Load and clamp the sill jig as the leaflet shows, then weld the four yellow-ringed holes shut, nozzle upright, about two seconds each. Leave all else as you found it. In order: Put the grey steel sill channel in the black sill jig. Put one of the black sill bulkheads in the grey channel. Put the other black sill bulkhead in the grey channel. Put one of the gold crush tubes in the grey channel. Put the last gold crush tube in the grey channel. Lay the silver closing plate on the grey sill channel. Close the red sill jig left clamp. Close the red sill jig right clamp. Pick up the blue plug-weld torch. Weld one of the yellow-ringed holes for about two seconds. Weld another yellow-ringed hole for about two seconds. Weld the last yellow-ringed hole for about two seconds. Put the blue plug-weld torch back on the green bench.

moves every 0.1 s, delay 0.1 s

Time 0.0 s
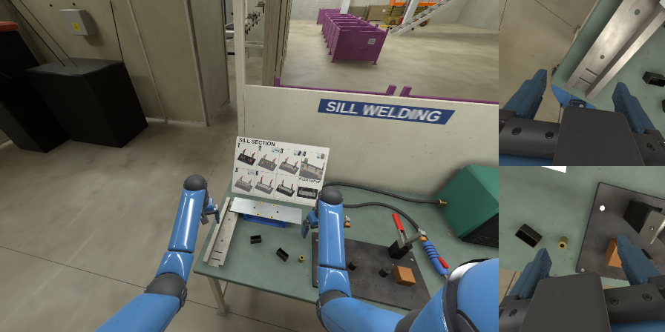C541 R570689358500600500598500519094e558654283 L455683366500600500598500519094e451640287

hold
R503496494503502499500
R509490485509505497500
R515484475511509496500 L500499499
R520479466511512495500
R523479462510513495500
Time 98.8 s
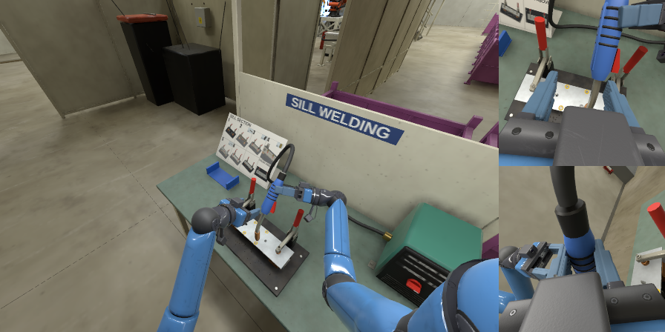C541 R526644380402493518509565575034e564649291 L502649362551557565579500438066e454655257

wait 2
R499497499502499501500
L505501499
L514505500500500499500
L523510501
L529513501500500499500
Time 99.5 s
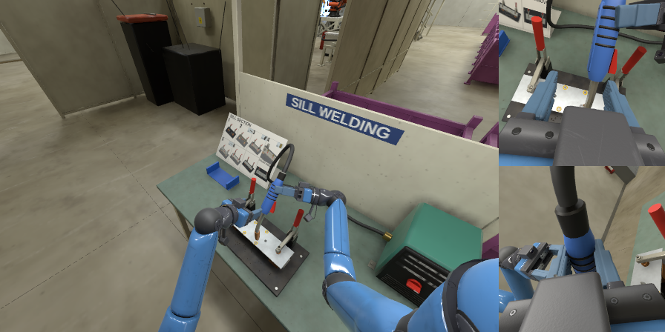C541 R526644380402493518509565576034e564649292 L507651362551557564579499438066e456655257

L530514505
L525515511500500499500
R501500497501500502500 L519517513500501500500
R502504495502503502500 L514519510501503501500
R503506494502504502500 L508517504501505501500
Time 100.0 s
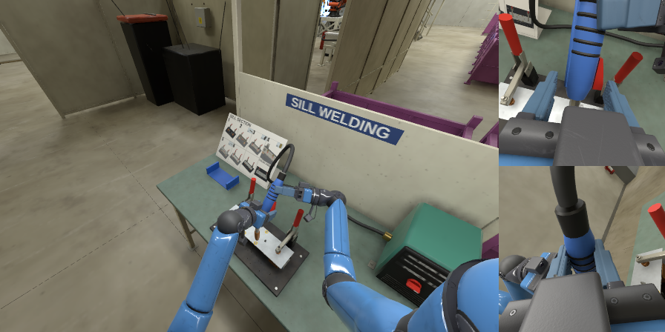C541 R526645379402492519509565576034e563650290 L520660368552557564578499437066e460653261

R503506494502503502500 L503512499501504501500
R502506495502502502500 L501508497500503500480
R500506497 L500507497
R500504499 L499505499500500500500
R499501499 L500503500
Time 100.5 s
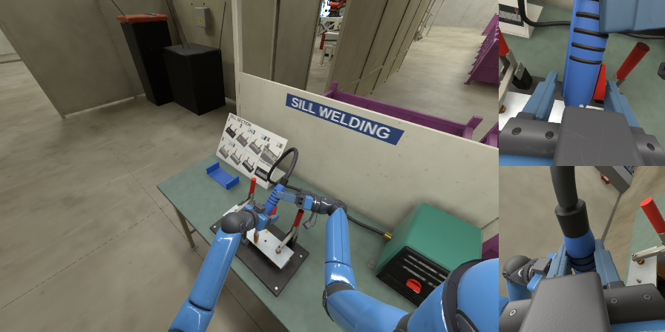C541 R528649378403490524512564576034e563652287 L522666368555557561574500433066e460654261

R499500499
hold
hold
hold
hold
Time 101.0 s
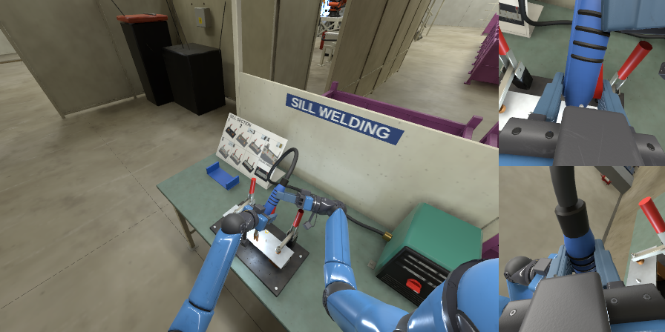C541 R528649378404489524511565575034e563652287 L522667368555557561575500434050e460654261

hold
hold
hold
hold
hold
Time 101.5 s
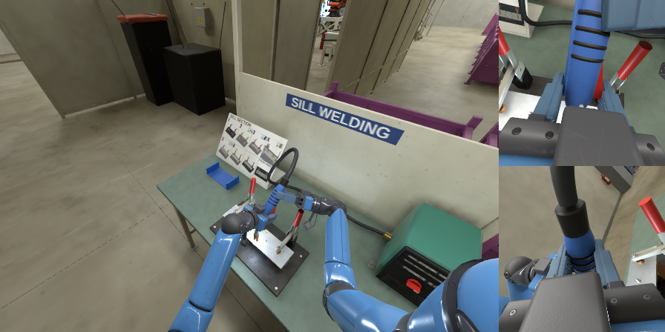C541 R528649378404489524511565575034e563652287 L522667368555557562575500434050e460654261

hold
hold
hold
hold
hold
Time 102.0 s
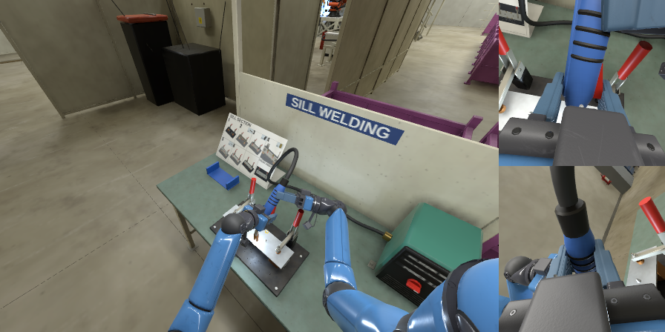C541 R528649378404489524511565575034e563652287 L522667368555557562575500434050e460654261

hold
hold
hold
L500500499500500500517
hold
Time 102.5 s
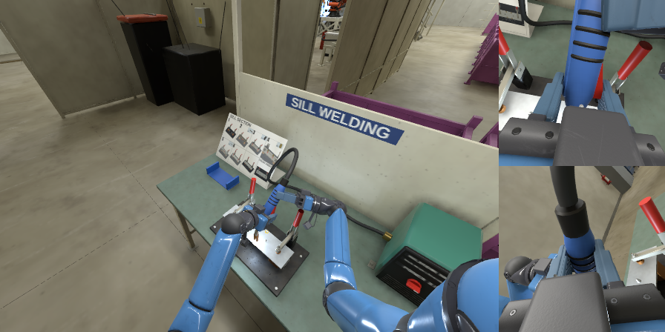C541 R528649378404489524511565575034e563652287 L522667368555557562575500434050e460654261

hold
hold
hold
hold
hold
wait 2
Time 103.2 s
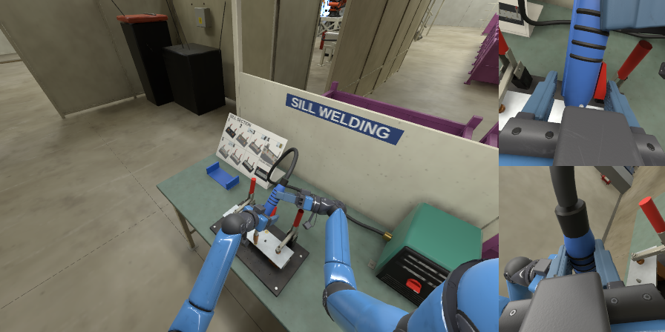C541 R528649378404489524511565575034e563652287 L522667368555557561575500434067e460654261

hold
L499498498
hold
L499499499
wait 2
R501491501 L501491502
R504484505 L505484506
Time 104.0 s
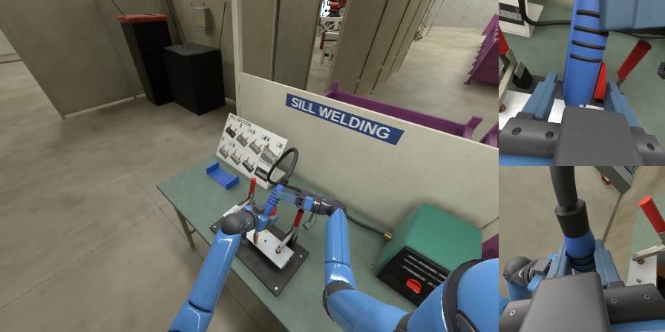C541 R528647379403490524512565575034e563652287 L522664369555557562575500434067e460653261

R511484514502497500500 L512487513500498500500
R516492521501496501500 L518496520500497500500
R519496524502496501500 L520499524500497500500
R519498523502497501500 L519500523500496500500
R514500518501498501500 L515501516
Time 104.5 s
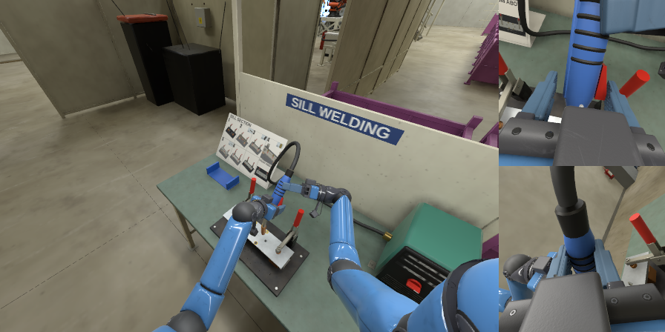C541 R537646390402490518507564576034e569642302 L532663380551557564578500438067e466648271

R508501511501498501500 L509502509501498500500
R502499503 L503501503501499500500
hold
hold
L500499499
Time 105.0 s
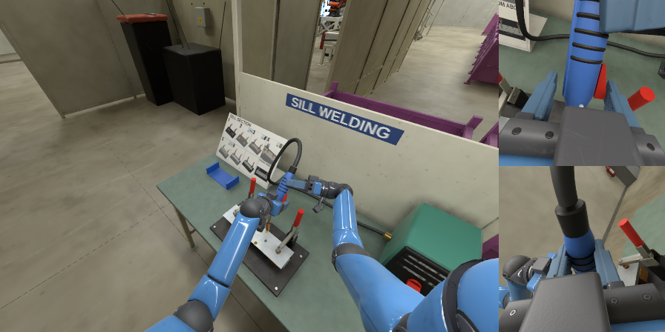C541 R539646392402490517507564576034e572638308 L534663382551557565579500439067e469646274

hold
hold
hold
R499496498 L500499499
hold
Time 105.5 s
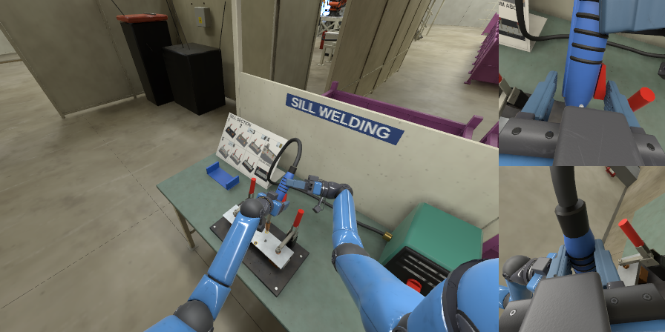C541 R539646392402490517507564576034e571638307 L534664382550557565579500439067e469646274

R499497498
hold
hold
R500501499501500501500 L500502499
R500505500500500501500 L500505499500499500480
R499506500 L499507499
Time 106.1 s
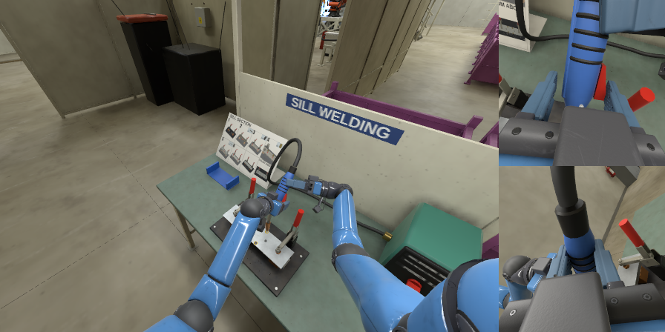C541 R539648392402490518507565576034e572638307 L534665382550557565579500439067e469646274

R499505499 L499506500499500500500
R499502499 L499504500
hold
hold
hold
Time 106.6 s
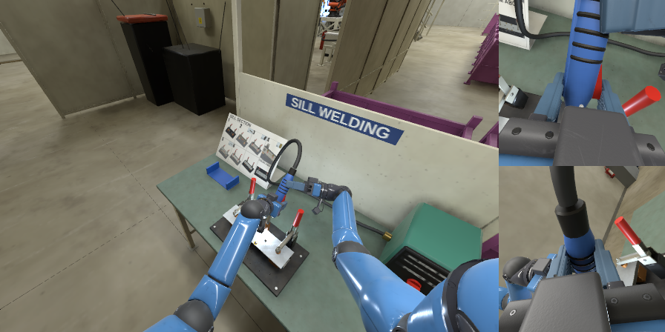C541 R539649393402490518507565575034e572637309 L534666383550557565579500439048e469646274

hold
hold
hold
hold
hold
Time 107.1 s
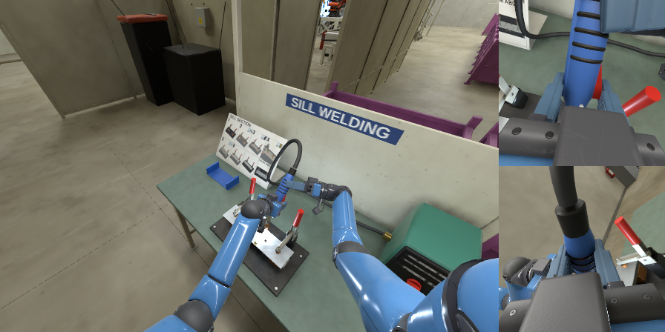C541 R539649393402490518507565575034e572637309 L534666383550557565579500439048e469646274

hold
hold
hold
hold
hold
